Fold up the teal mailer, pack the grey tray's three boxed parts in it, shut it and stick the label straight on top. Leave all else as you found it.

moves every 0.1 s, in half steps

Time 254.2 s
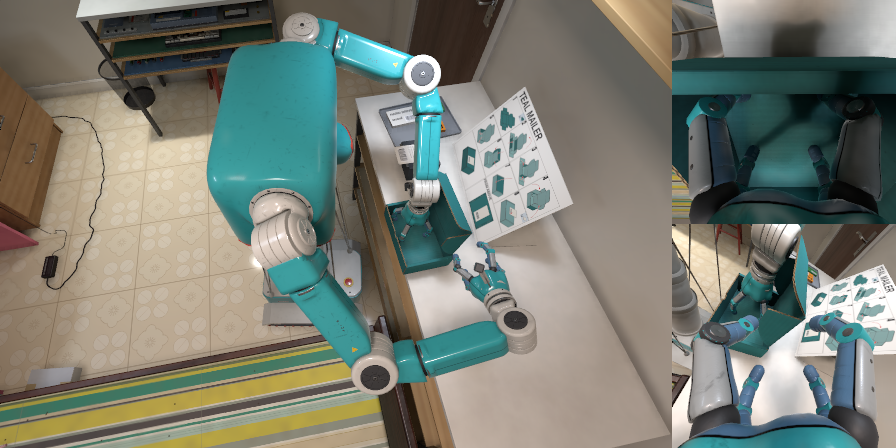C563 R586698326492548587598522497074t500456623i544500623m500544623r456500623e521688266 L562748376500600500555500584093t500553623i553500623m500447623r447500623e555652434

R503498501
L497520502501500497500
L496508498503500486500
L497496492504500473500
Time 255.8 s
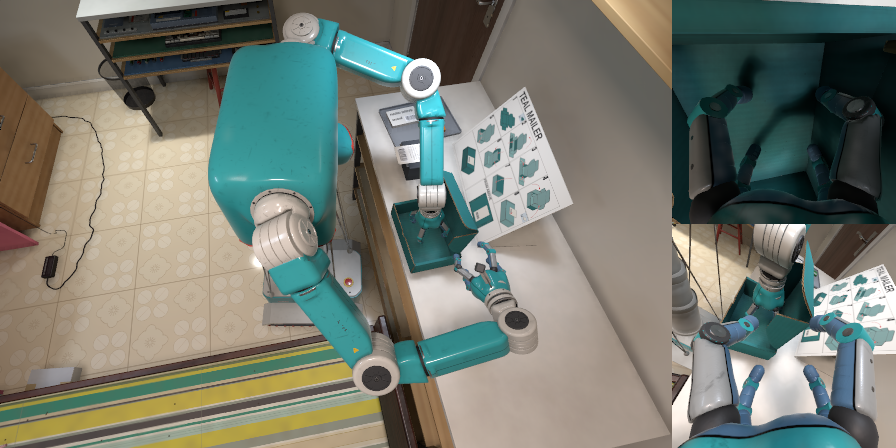C563 R587698326492548588597522497074t500456623i544500623m500544623r456500623e521687266 L576746373520598504554485583090t500552623i552500623m500448624r448500623e554649427

hold
L494494499t500504500i504500500m500496500r496500500
L478472495t500512500i512500500m500488500r487500500
L462448494t500516500i517500500m500484500r483500500
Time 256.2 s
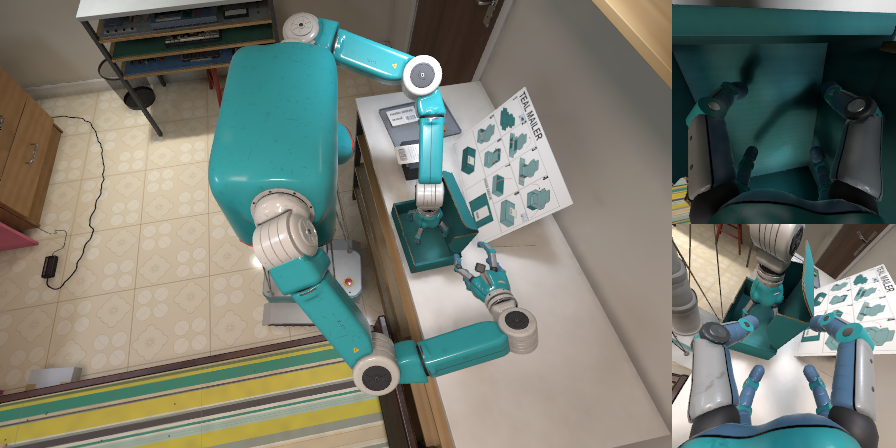C563 R587698326492548588597522497074t500456623i544500623m500544623r456500623e521687266 L573742373520598504554486583107t500561624i560500624m500440624r440500624e554647428

L452432496499500503500
L446426502499500506500e506436513
L435436514497498514500e509446525
Re500498500 L425452528495498522500e510462541
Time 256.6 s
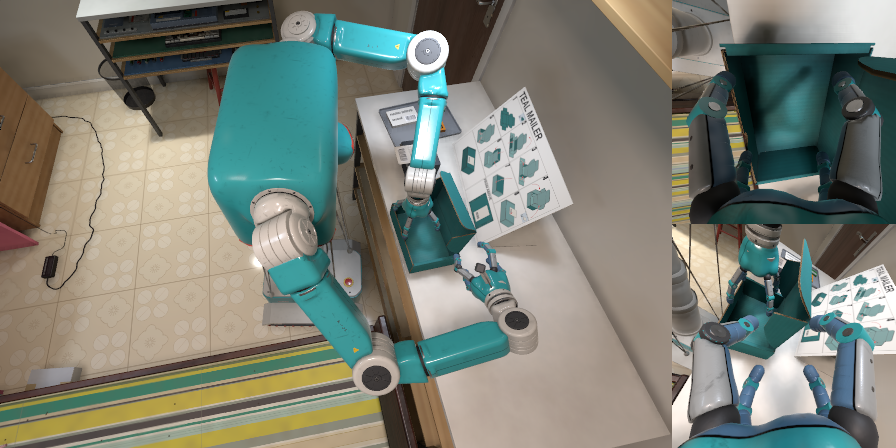C563 R587698326492548588597522497074t500456623i544500623m500544623r456500623e521687266 L562729373515599503554489584125t500570623i570500623m500431624r430500623e555635431

L426466544496500524500
L436476559497500521500
L453486578497500514500
L470492593499498506500
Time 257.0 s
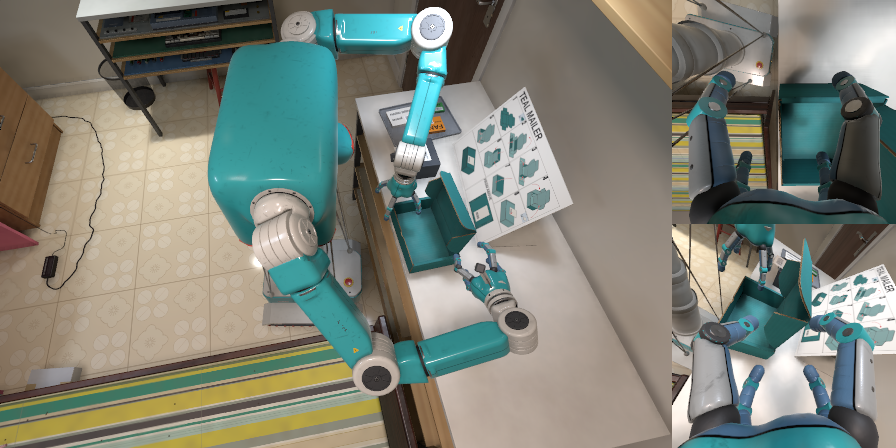C563 R587698326492548588597522497074t500456623i544500623m500544623r456500623e521687266 L548724388501600500554500584126t500570623i570500623m500431624r430500623e558630444

L482494600e502474580
L490496602501498502500e497478583
L501496604e491478589
L510496603e485480591
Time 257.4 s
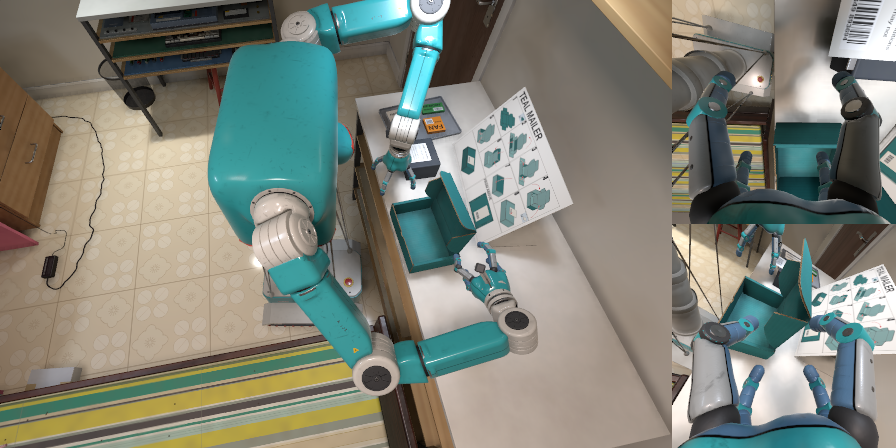C563 R587698326492548588597522497074t500456623i544500623m500544623r456500623e521687266 L546724408500600500553500585126t500570623i570500623m500431624r430500623e557625463

L517496603e478480591
L522496603500498500500
L522494603
L522496603
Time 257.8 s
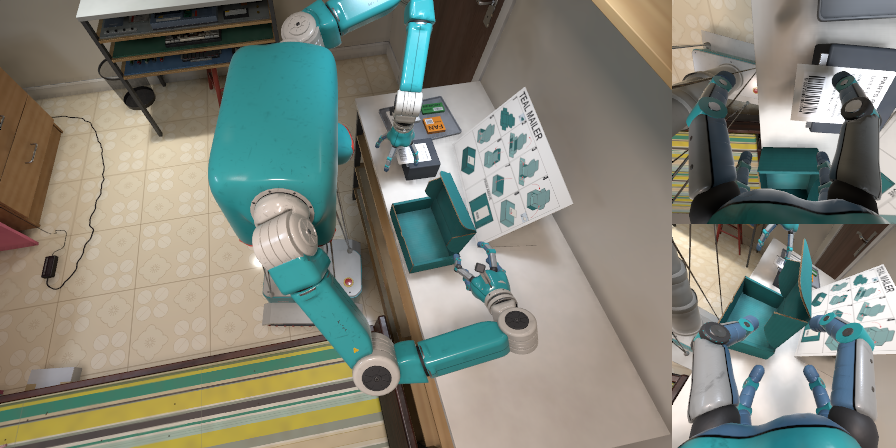C563 R587698326492548588597522497074t500456623i544500623m500544623r456500623e521687266 L551723430500600499552500585126t500570623i570500623m500431624r430500623e551621484

L522498603502498499500
L522500603
L522502603e444504582
L520504604501498502500e440512577
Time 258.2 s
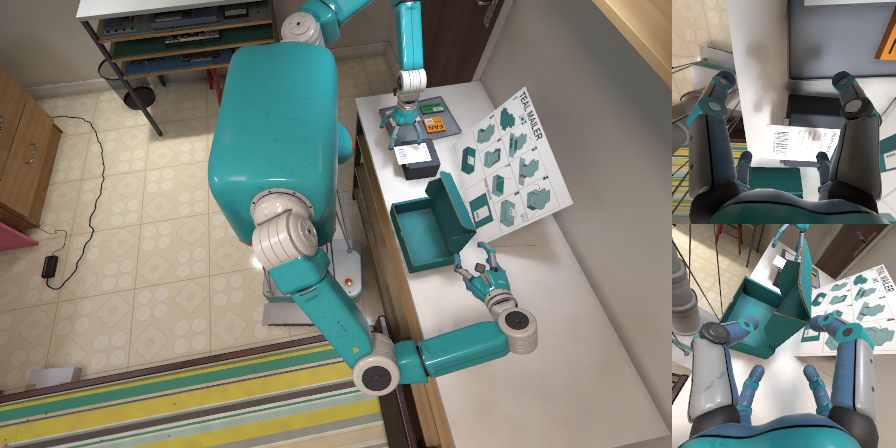C563 R587698326492548588597522497074t500456623i544500623m500544623r456500623e521687266 L556724455500600500552500586126t500570623i570500623m500431624r430500623e539619502

L519504602e437518572
L519504602502498499500e438514562
L518510598
L517518592500498500500
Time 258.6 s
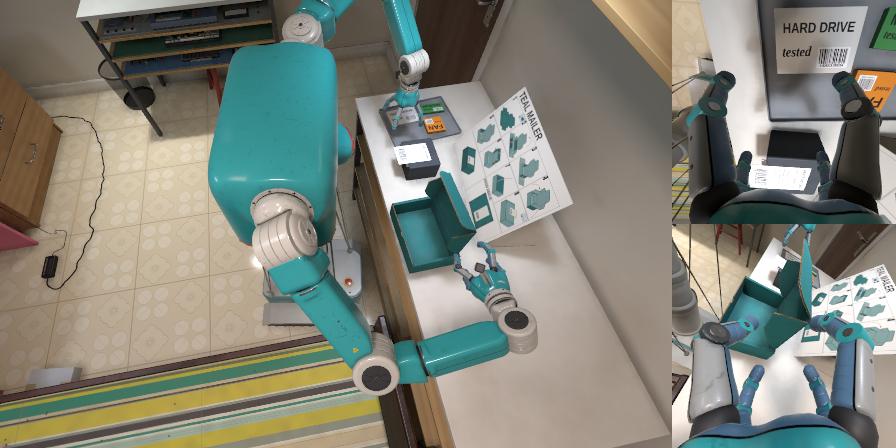C563 R587698326492548588598522497074t500456623i544500623m500544623r456500623e521687266 L560726476500600500550500586126t500570623i570500623m500431624r430500623e527622515

L518530582500498500500
L515538578e478534524
L513542575502498499500e487532516
L512540569e494526509
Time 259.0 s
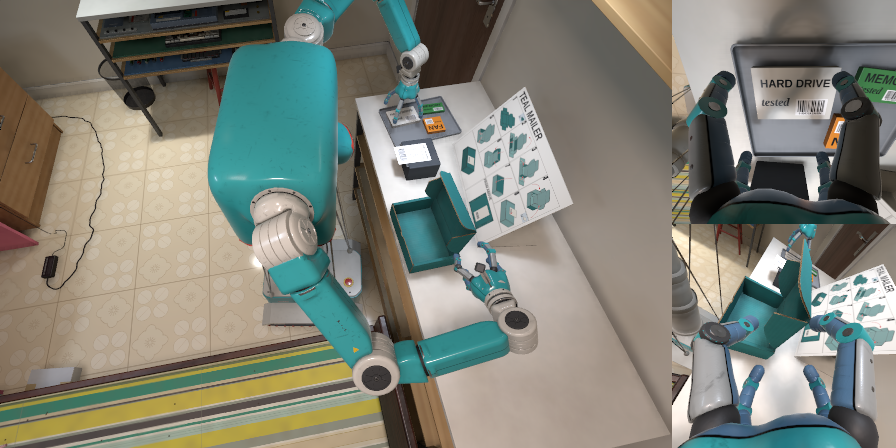C563 R587698326492548587597522497074t500456623i544500623m500544623r456500623e521687266 L563735494500600500549500587126t500570623i570500623m500431624r430500623e522628520

L507524541
L503506515
hold
hold
hold
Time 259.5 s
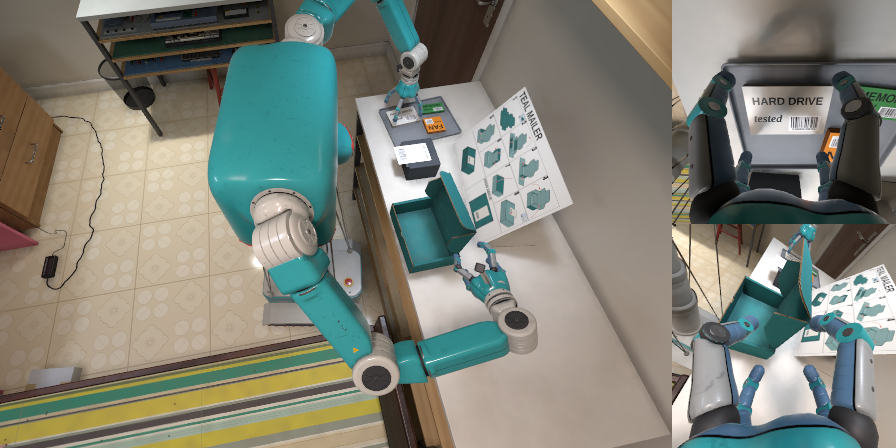C563 R587698326492548588597522497074t500456623i544500623m500544623r456500623e521687266 L564737497500600500549500587126t500570623i570500623m500431624r430500623e521630520

hold
L501496497
hold
hold
hold
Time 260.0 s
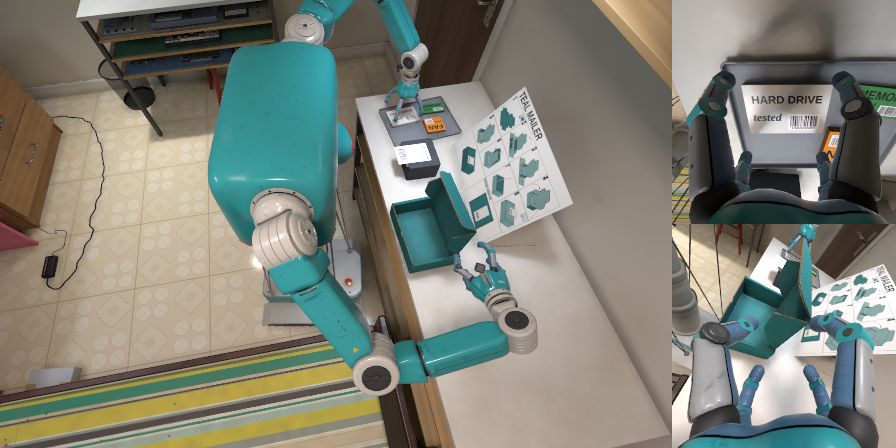C563 R587698326492548588597522497074t500456623i544500623m500544623r456500623e521687266 L565737497500600500549500587126t500570623i570500623m500431624r430500623e522630520

L502518496t500503500i503500500m500497500r498500500
L505538492498498501500
L504542495
L502536496
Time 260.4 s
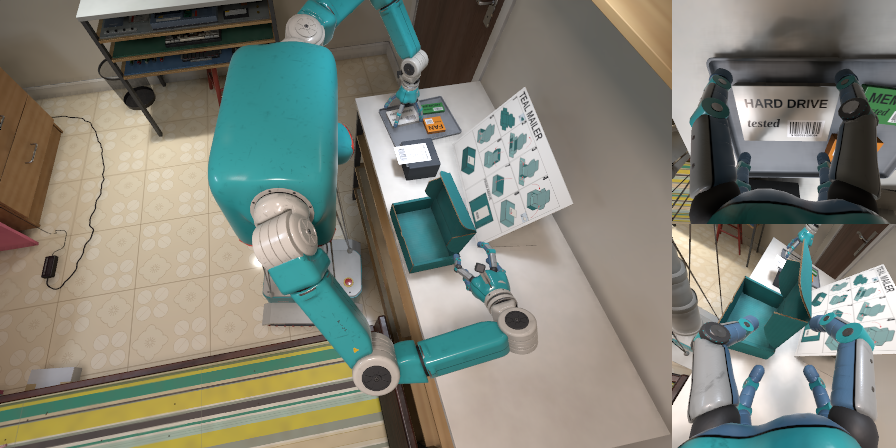C563 R587698326492548588597522497074t500456623i544500623m500544623r456500623e521687266 L566743496499600500548501588126t500573623i573500623m500427623r428500623e525634518

L498524494
L496514493
L497510495
L497510495
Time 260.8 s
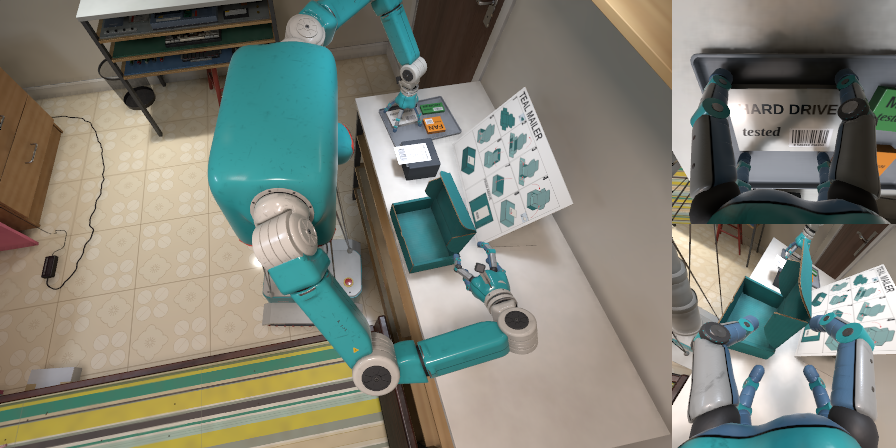C563 R587698326492548588597522497074t500456623i544500623m500544623r456500623e521687266 L565748494500600500548500588126t500573623i573500623m500427623r428500623e527637517

L498506497i499500500
hold
hold
Lt500495500i495500500m500504499r504500500
L499500498t500494500i494500501m500505500r505500500
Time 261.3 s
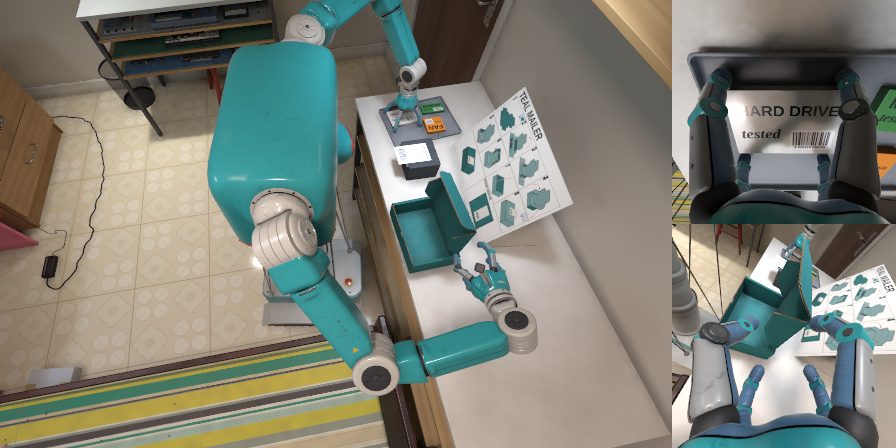C563 R587698326492548588598522497074t500456623i544500623m500544623r456500623e521687266 L565748494500600500548500588126t500573623i573500623m500428623r428500623e527638517

Li494500500m500505500r505500500
Lt500494501i494500501m500506501r506500501
Lt500494501i494500501r506500501
Li494500501m500506501r506500501
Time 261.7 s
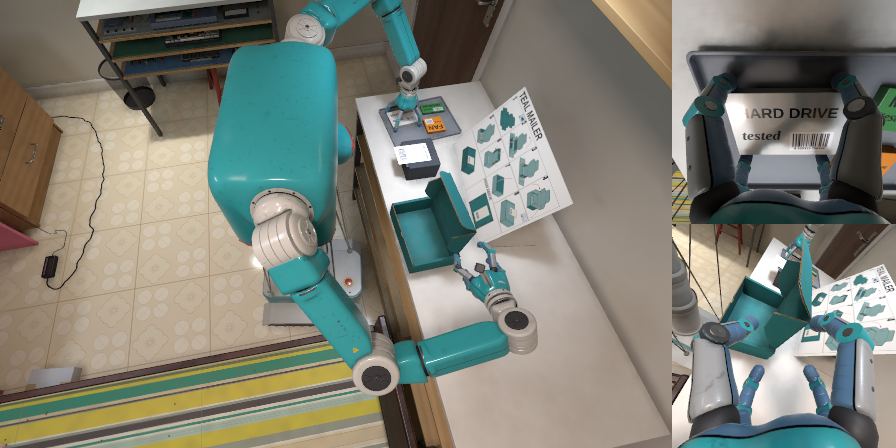C563 R587698326492548588597522497074t500456623i544500623m500544623r456500623e521687266 L566748494500600500548500588123t500569623i568500623m500432623r432500623e527638517

Li494500500m500505500r506500500
Lt500496500i494500500m500505500r506500500
Lt500496500i494500500m500505500r506500500
Lt500496500i497500500m500506500r507500500
Li499500501m500501501r507500501
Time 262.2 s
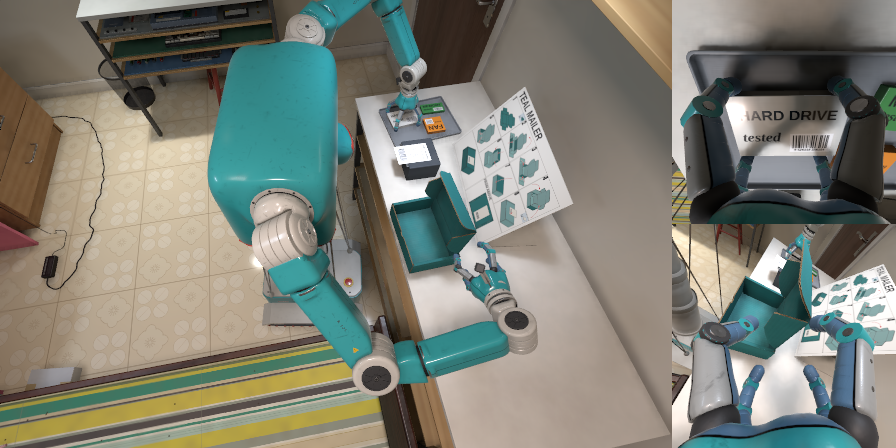C563 R587698326492548588597522497074t500456623i544500623m500544623r456500623e521687266 L566748494500600500548500588114t500564622i563500622m500437622r438500622e527638517

Lt500498501i494500501m500505501r505500501
Lt500492502i484500502m500514502r513500502
L496500501t500486503i475500502m500523502r522500502
L496482498t500483502i473500501m500526501r526500501
L493458493r524500501e492468503
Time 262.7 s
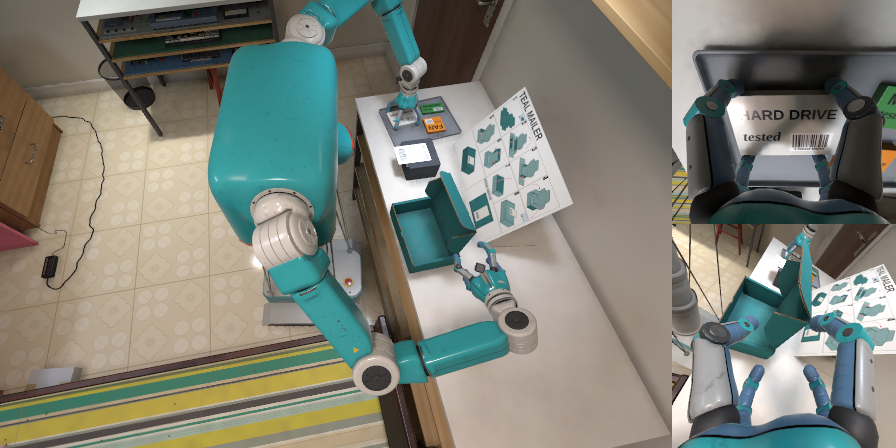C563 R587698326492548587597522497074t500456623i544500623m500544623r456500623e521687266 L565746494500600500548500588109t500562624i561500623m500439623r441500623e527637517

L493436478500494500500e486460507
L489428462500484500500e484456505
L489430450500474500500
L486438442500466500500
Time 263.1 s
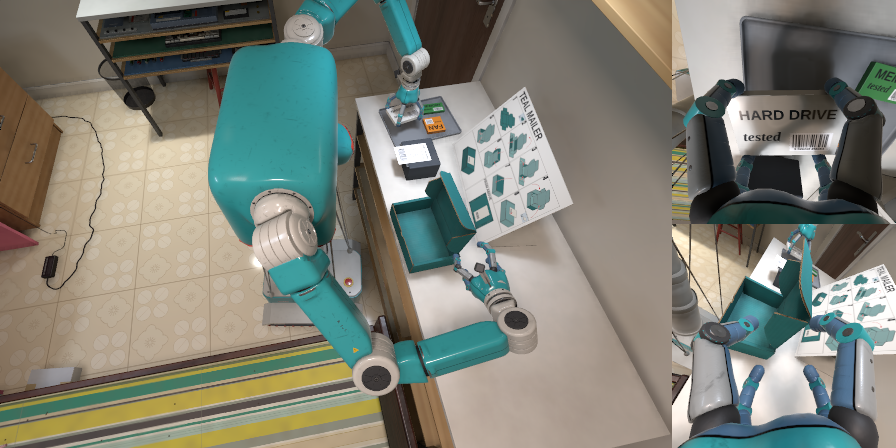C563 R587698326492548588597522497074t500456623i544500623m500544623r456500623e521688266 L563732485500600500535500594109t500562624i561500623m500439623r440500623e524628518

L487446429500462500500
L482456418500462500500
L480472408500462500500
L479482399498462501500
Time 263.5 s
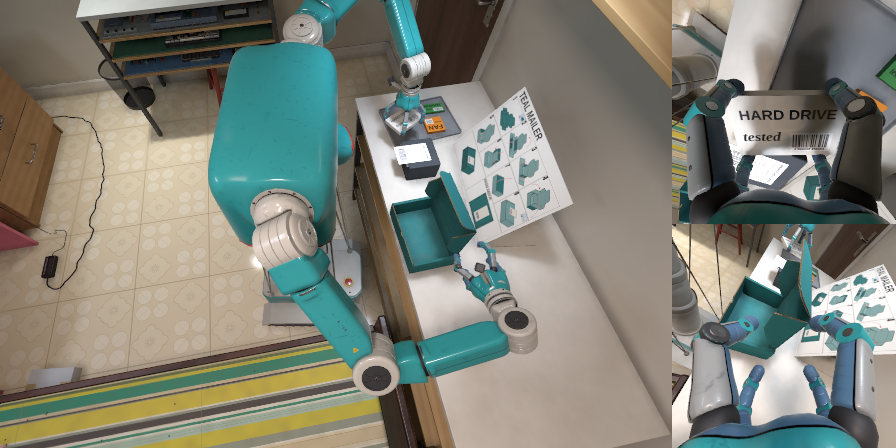C563 R587698326492548588598522497074t500456623i544500623m500544623r456500623e521687266 L560725467500600500508500600109t500562624i561500623m500439623r440500623e528624514

L476490394498462501500e559504447
L475490392500462500500
L472492392500462500500
L474494390498462501500
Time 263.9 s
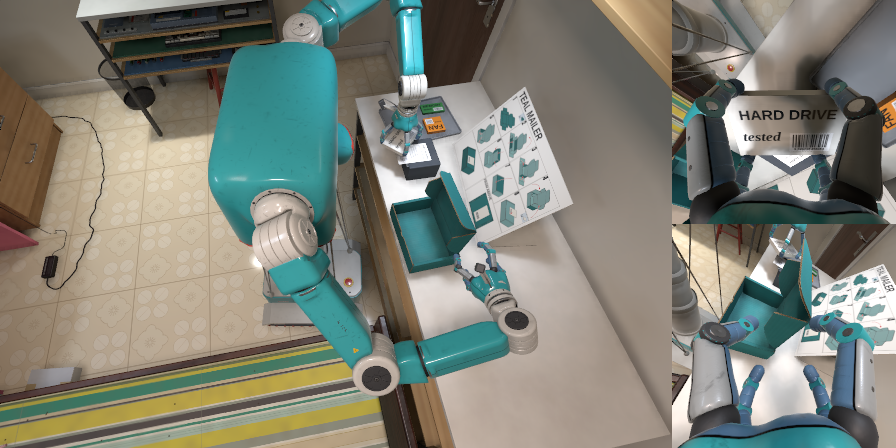C563 R587698326492548588597522497074t500456623i544500623m500544623r456500623e521687266 L555723446500600500483500599109t500562624i561500623m500439623r440500623e541626502

L475496392498464501500
L475496392500464500500
L475498392500462500500e549522406
L475498392498462501500
